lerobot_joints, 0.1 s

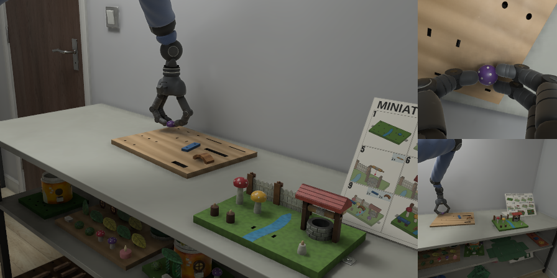R joints -44 132 14 103 -47 19 45, 706 -561 44, 0 0 -100, 4 100 0, 24, tips 0 -25 158, 15 22 160, -15 20 160. Torso joints 609. Base. Camera -589 -1388 475, 85 44 -30, 47 -88 2
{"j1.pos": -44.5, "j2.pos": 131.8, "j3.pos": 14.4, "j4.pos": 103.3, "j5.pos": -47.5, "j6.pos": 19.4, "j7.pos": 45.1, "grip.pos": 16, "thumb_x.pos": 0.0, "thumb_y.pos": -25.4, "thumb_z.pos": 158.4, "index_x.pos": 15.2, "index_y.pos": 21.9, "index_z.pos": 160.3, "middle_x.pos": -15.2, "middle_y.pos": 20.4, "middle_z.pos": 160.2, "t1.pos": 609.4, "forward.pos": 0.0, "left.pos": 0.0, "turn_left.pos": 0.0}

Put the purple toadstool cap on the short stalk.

{"j1.pos": -42.5, "j2.pos": 131.6, "j3.pos": 13.9, "j4.pos": 103.7, "j5.pos": -48.5, "j6.pos": 20.2, "j7.pos": 44.7, "grip.pos": 6, "thumb_x.pos": 0.0, "thumb_y.pos": -18.9, "thumb_z.pos": 155.4, "index_x.pos": 15.2, "index_y.pos": 16.1, "index_z.pos": 158.0, "middle_x.pos": -15.2, "middle_y.pos": 15.4, "middle_z.pos": 158.1, "t1.pos": 609.5, "forward.pos": 0.0, "left.pos": 0.0, "turn_left.pos": 0.0}
